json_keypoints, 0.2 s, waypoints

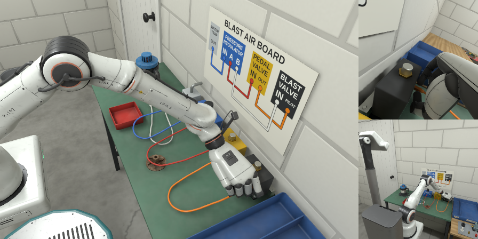R 776 -300 38, 26 -19 -95, 3 -98 21, 7, tips 23 46 155, 25 88 157, 9 62 92, -14 59 82, -32 59 75. Base. Camera 353 -635 796, 33 66 -67, 90 -44 1
{"arm": {"points": [745.0, -276.4, 152.0, 775.7, -286.4, 35.6, 776.6, -313.1, 41.3], "thumb": [23.4, 46.3, 154.8], "index": [25.0, 87.7, 156.8], "middle": [9.3, 62.2, 92.2], "ring": [-14.1, 58.7, 82.2], "little": [-31.7, 58.5, 74.7]}, "base": [0.0, 0.0, 0.000]}

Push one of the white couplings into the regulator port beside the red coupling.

{"arm": {"points": [745.0, -276.7, 152.1, 775.9, -286.0, 35.6, 776.8, -314.1, 41.6], "thumb": [23.4, 45.7, 154.9], "index": [25.0, 87.9, 156.9], "middle": [8.3, 62.8, 101.8], "ring": [-14.1, 57.7, 89.1], "little": [-30.8, 56.6, 81.4]}, "base": [0.1, 0.0, 0.000]}
